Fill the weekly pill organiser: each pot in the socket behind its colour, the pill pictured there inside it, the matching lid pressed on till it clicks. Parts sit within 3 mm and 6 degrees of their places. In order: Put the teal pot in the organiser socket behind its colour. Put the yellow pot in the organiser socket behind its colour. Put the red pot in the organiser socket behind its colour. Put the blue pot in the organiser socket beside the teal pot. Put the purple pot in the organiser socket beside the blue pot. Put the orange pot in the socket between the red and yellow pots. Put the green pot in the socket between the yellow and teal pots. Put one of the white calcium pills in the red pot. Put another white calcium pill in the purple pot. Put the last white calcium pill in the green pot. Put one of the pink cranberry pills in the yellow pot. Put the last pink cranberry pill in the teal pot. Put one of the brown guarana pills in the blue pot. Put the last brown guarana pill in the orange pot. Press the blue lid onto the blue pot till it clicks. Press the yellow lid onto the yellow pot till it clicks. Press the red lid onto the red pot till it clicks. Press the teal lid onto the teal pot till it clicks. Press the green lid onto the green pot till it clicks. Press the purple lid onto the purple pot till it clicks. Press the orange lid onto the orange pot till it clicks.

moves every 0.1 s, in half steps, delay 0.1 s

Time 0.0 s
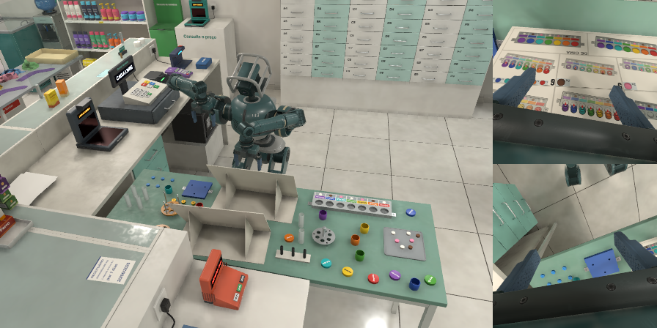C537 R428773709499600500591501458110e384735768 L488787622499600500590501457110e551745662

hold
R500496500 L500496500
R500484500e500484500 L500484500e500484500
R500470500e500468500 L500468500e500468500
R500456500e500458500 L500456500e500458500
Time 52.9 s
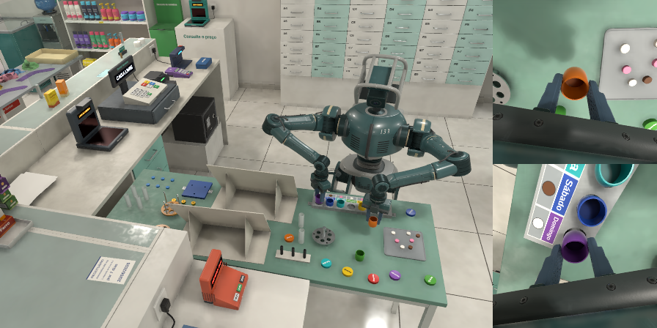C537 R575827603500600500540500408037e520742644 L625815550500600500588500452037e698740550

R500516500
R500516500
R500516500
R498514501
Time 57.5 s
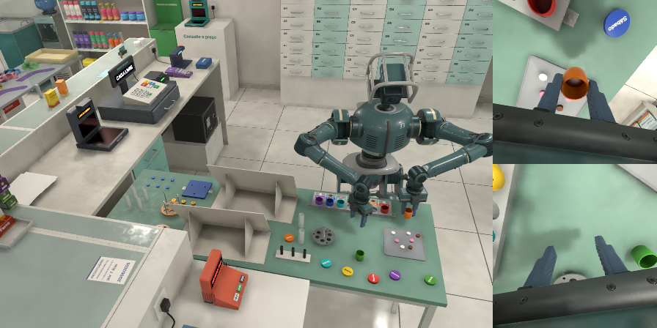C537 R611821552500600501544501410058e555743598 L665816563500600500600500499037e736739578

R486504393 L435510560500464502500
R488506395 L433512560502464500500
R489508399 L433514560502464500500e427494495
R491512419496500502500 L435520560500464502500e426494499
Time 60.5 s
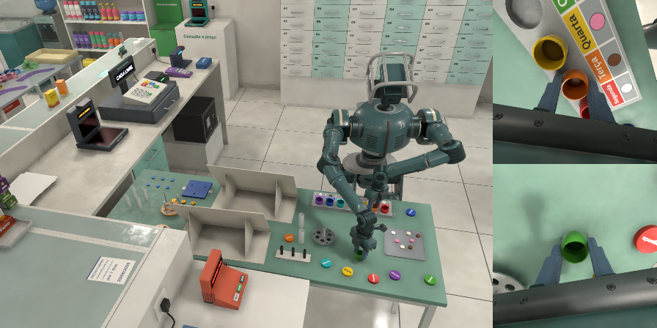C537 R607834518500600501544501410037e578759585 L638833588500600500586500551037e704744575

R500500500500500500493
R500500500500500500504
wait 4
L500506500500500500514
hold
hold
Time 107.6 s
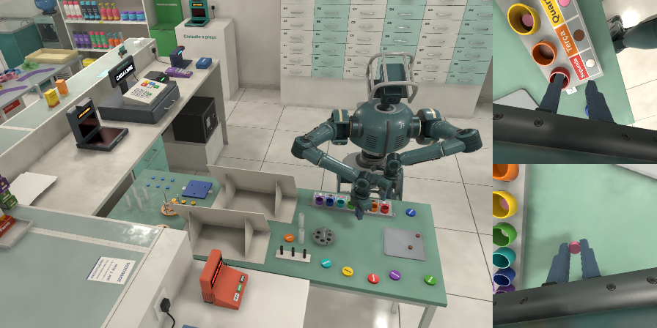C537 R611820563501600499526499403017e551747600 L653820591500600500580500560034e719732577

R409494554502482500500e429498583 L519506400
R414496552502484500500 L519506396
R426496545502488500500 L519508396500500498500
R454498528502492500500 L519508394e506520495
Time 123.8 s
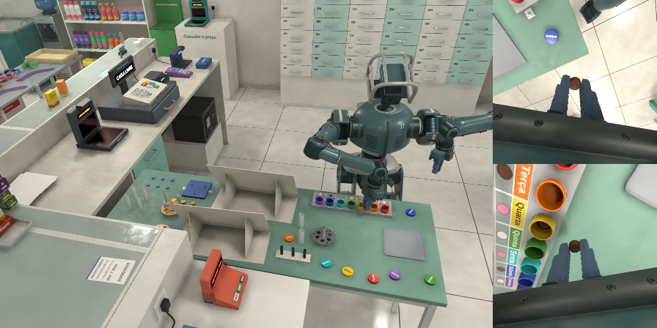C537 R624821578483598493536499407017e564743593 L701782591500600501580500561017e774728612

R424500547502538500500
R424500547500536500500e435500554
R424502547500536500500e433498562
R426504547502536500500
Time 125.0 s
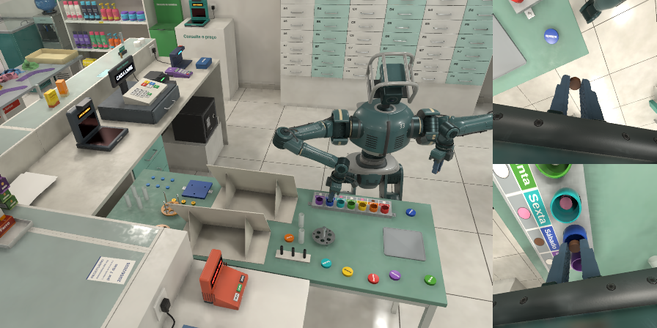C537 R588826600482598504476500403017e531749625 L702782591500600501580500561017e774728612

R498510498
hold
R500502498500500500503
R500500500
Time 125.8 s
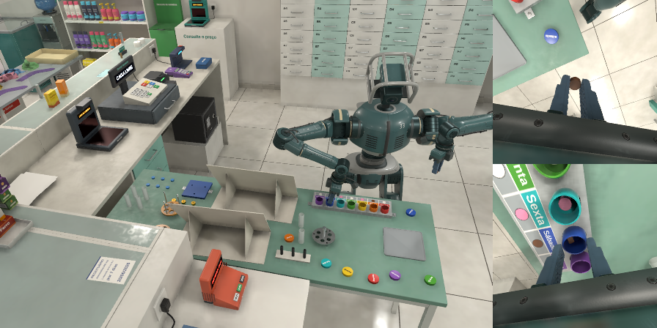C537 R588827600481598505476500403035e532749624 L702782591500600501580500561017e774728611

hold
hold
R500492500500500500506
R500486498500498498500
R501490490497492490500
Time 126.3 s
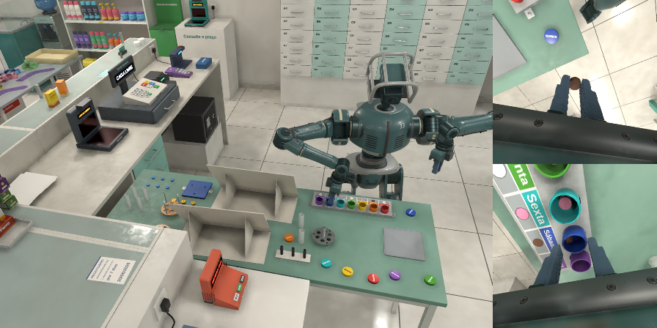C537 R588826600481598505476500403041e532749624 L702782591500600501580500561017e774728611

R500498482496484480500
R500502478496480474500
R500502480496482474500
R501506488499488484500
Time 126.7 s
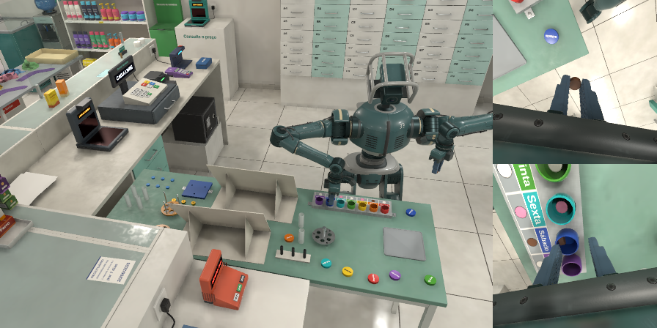C537 R588826596495600501488500401041e528751631 L701782591500600501580500561017e774728611

R499510494499496494500
R500514498
R500516500
R500520502
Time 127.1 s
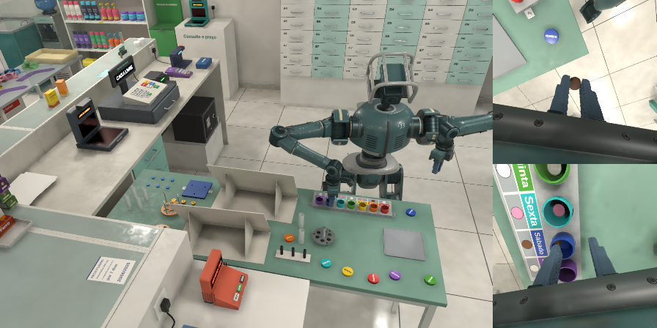C537 R588828595500600500491500400041e527753635 L702782591500600501580500561017e774728611

R500520502e501498494
R500516500
R500510498
R500504496
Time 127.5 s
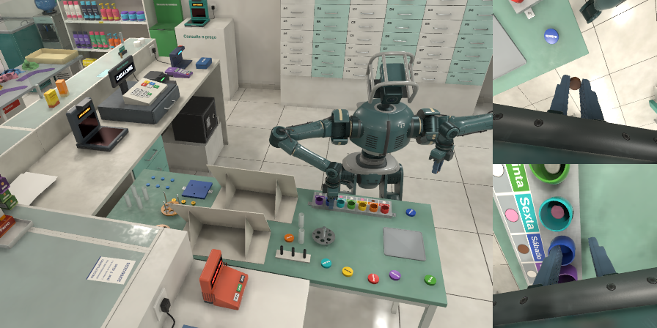C537 R588832595500600500491500400041e527753633 L702782591500600501580500561017e774728611

R499500492
R499498488
R499500488
R499500490
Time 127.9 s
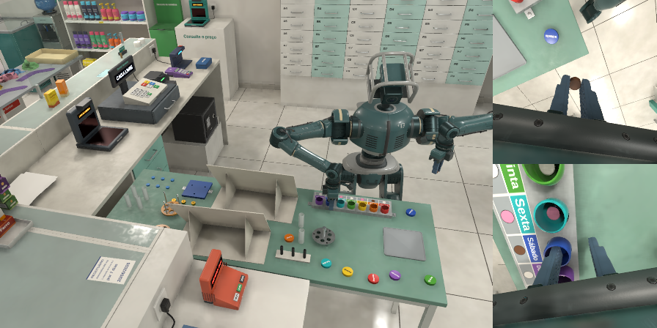C537 R588832593500600500491500400041e528753632 L702782591500600501580500561017e774728611

R499500492
hold
R500502498
R502502502
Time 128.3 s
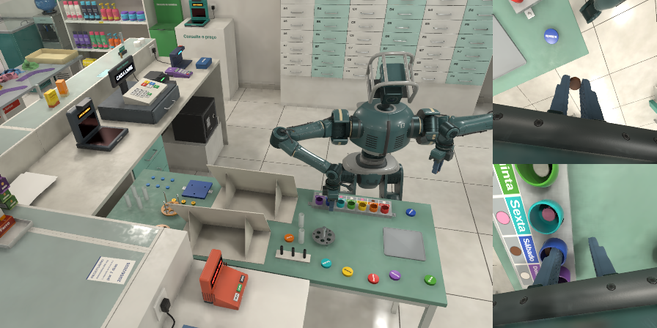C537 R587832592500600500491500400041e528753631 L702782591500600501580500561017e774728611

R504504504
hold
hold
R496500500
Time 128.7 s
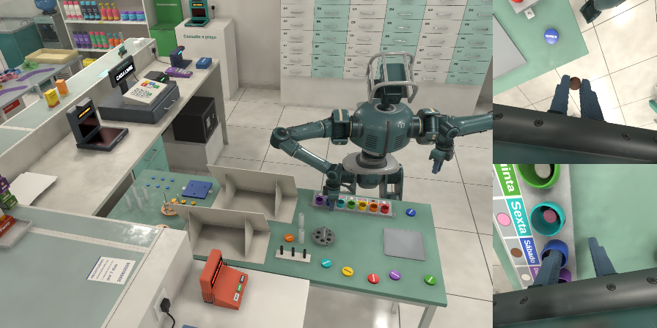C537 R588832592500600500491500400041e528753631 L702782591500600501580500561017e774728611

R490500501
hold
hold
R502500500
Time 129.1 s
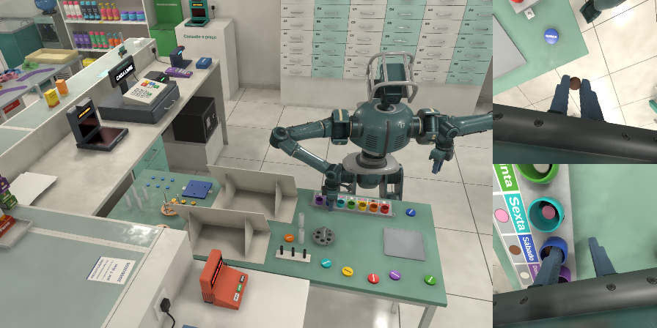C537 R587832592500600500491500400041e528753632 L702782591500600501580500561017e774728611

R504498500
R504480500
R502462504
R505458528
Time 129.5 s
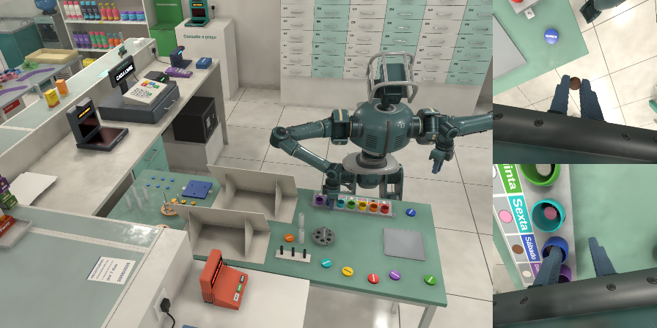C537 R587830592500600500491500400041e528753632 L702782591500600501580500561017e774728611

R506466550
R504480540
hold
hold
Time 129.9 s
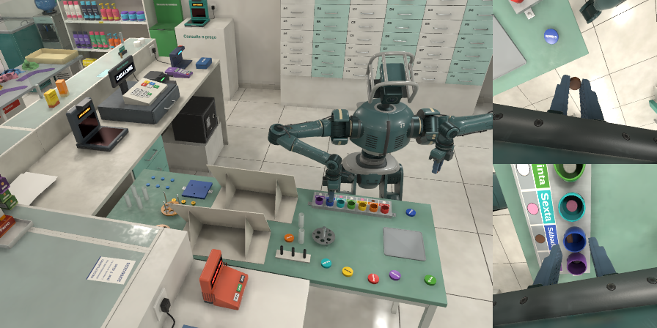C537 R588824600500600500491500400041e526752638 L702782591500600501580500561017e774728611

hold
R503504530510502499500 L478520496
R505510554518504498500 L453540492
R502514542514504499500 L433554490
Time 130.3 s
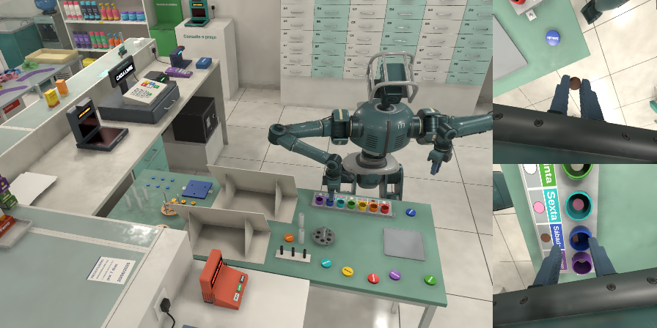C537 R588824604500600504490504401041e525753639 L699784590500600501580500561017e773727610

R499514516 L423562489498500500500e426482434
R500514502e502498496 L421566487e413488432
R500516500 L421566487e412498434
R500518500 L419566487e410508436
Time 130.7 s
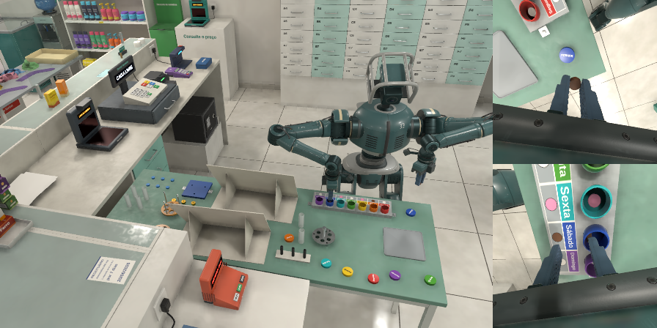C537 R589827607500600509489509401041e525754639 L683797588501600500579499561017e757724596

R500520504 L419566487e408520440
R500516502e500512500 L419566487e407526446
R500512500e498514502 L421566487e408526456
L426562487
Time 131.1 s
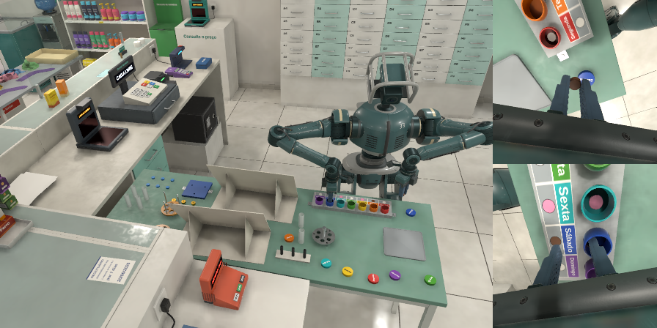C537 R589831607500600509489509401041e525755638 L666811585501600500579499561017e738728583

L437552488
R500502498 L461530493500500502500
R499500494 L486510497
R499500492
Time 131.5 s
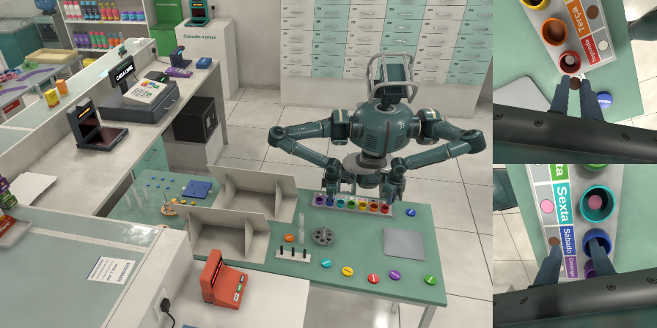C537 R588831607500600508489508401040e525756639 L655820584500600501579499561017e723733577

R499502490
R499502490
R499504492
R499504494
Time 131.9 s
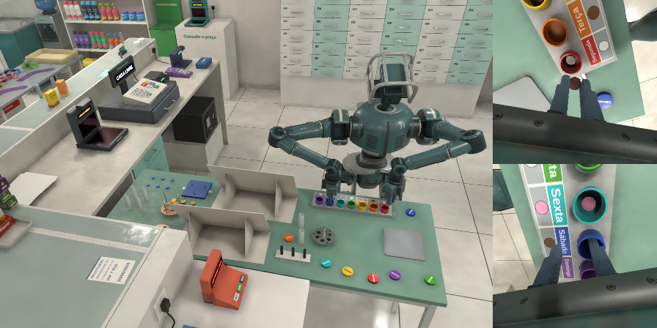C537 R588831605500600508489508401041e526756637 L655820584500600500579500561017e723734577

R500504496
hold
R500500500
R500492500
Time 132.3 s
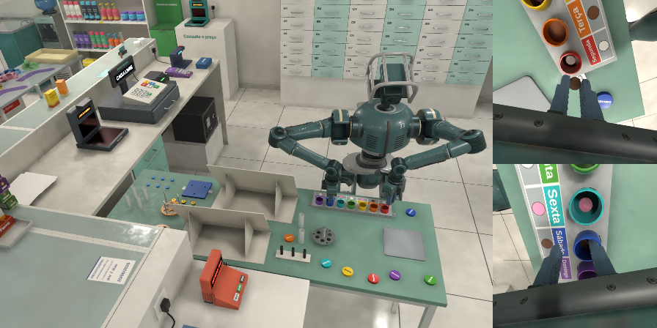C537 R588832604500600508489508401041e526755637 L655820584500600500579500561017e723734577

R500484500
R500476502
R500472498
R498472482492500501500
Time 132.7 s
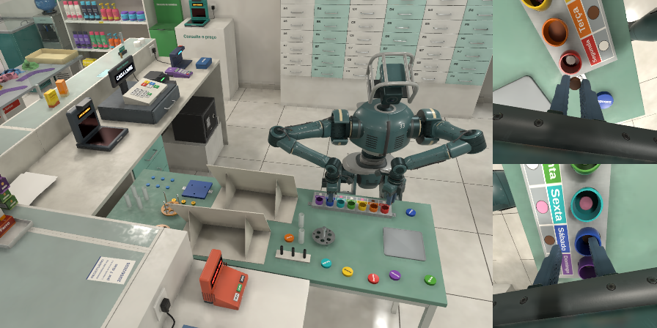C537 R588828604501600509489509401041e526755638 L655820584500600500579500561017e723734577

R497476466484500501500
R498484474486500501500
R499494488
hold
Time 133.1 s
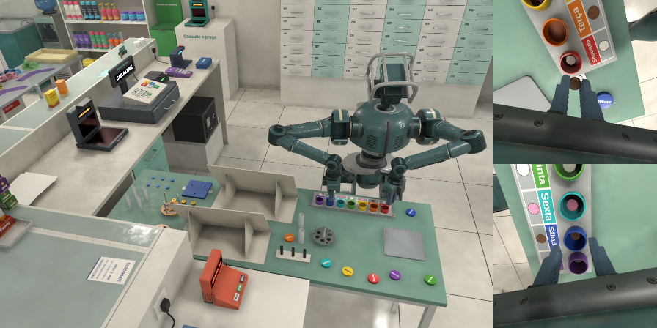C537 R588824600500600500489500401041e525754639 L655820584500600500579500561017e723734577

hold
R500494476500494504500
R499488448501486506524 L496500500
R501492420501478508500 L474504506
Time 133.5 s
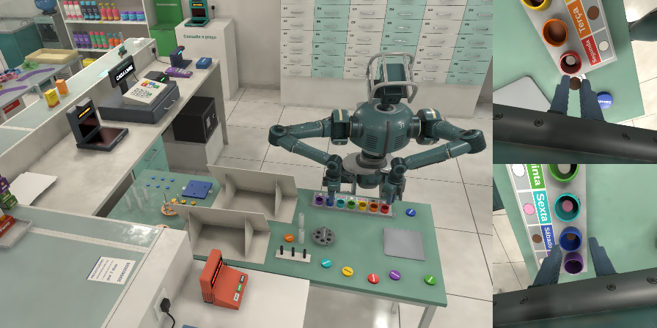C537 R588823598499600500490500401041e526753637 L655820584500600500579500561017e723734577

R501498403501474510500e539474418 L451506512
R501502396499472512500 L431510518
R500500392497470512500 L427514519
R500500392497470510500 L445524515
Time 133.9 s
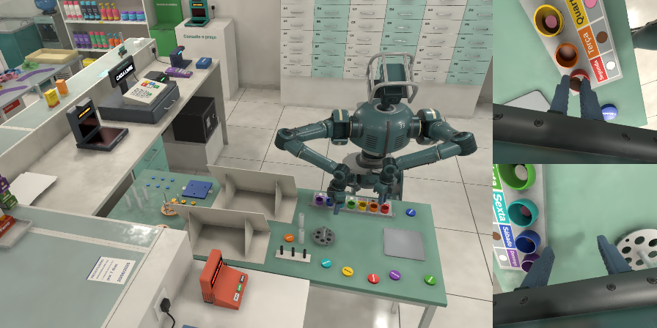C537 R588822576491600500511501401065e533749621 L644822587500600500579500561017e714735576

R500502392497470510500 L469530509
R502502391495470512500e553494439 L488522503
R502502391493470513500e555494443
R502500389493470511500e555502447
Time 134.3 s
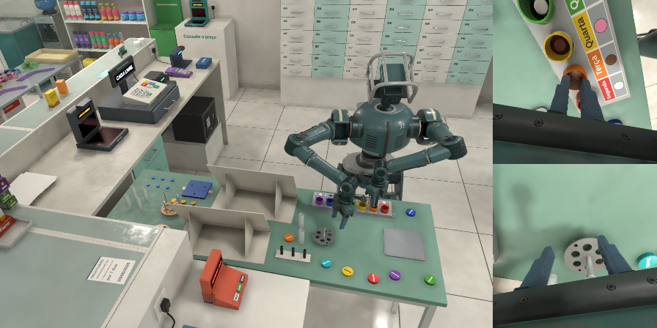C537 R589822553483598495532501405065e544748607 L638827588500600500579500561017e705739576

R500502390493472511500e558510449
R500504390493470511500e560510452
R500506390493470511500
R500506390491470511500
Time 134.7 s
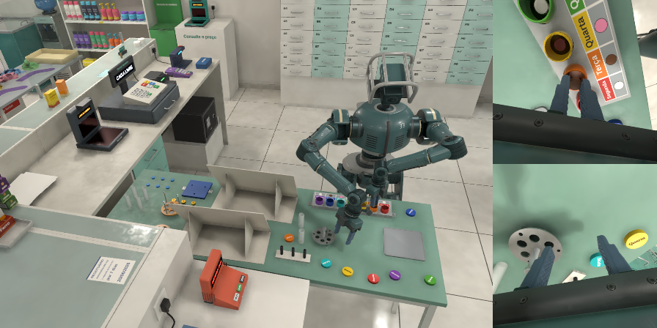C537 R590823530478597488551501414065e556749596 L638826588500600500579500561017e705739576

R502508389491470511500
R500512392491470509500
R501518400491472509500
R499526426491478507500
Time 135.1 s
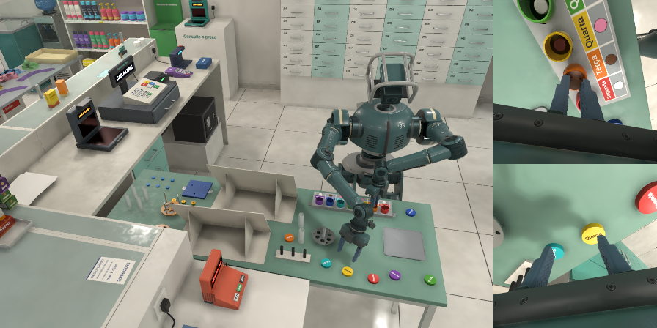C537 R590825510475595479566501425065e572755587 L638826588500600500579500561017e705739576

R500532452492484505500
R498522476
hold
hold
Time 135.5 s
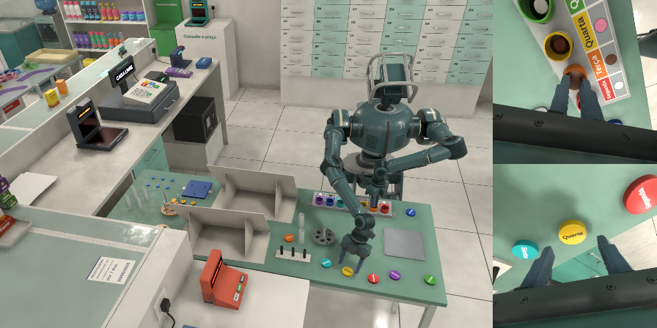C537 R591831499475593473574500433065e582762584 L638826588500600500579500561017e705739576

R498500500
R498502500 L500502500
R498512502500498500500 L500506500
R500522504 L500512500
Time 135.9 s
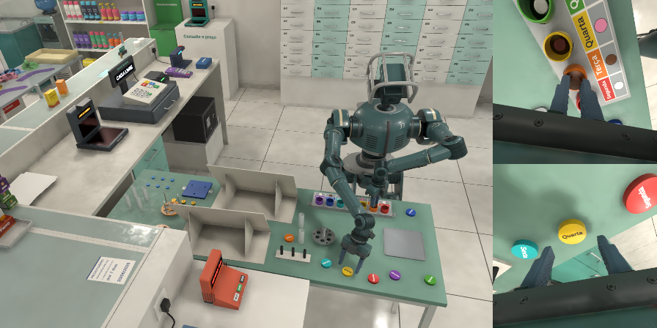C537 R590831499475593472574500433065e582762584 L638827588500600500579500561017e705739576

R500528504
R500528502 L500504500500500500503
R500522500
R500514500
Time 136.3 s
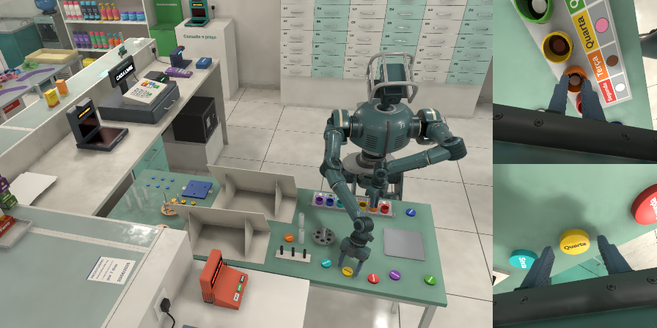C537 R590837500475593472575500434065e582765584 L638828588500600500579500561020e704740575

hold
R500502500
R500500500500500500466 L500498500500500500515
hold
